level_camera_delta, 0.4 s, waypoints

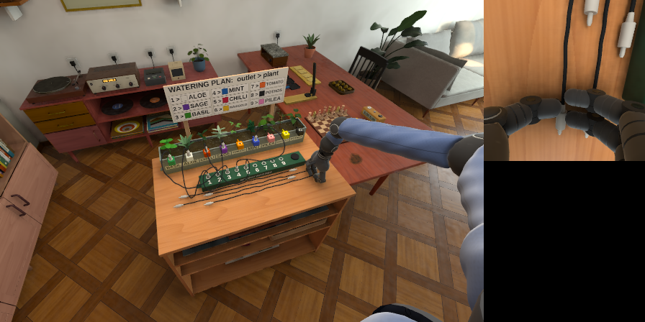R 381 917 756, -1 99 14, -31 -13 94, 3, tips 0 -15 158, 15 9 160, -15 12 160. Base. Camera 921, 0 73 69, 100 0 0

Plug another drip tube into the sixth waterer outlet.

R500502499499500500497t500503499i500498499m500498499 B500500500
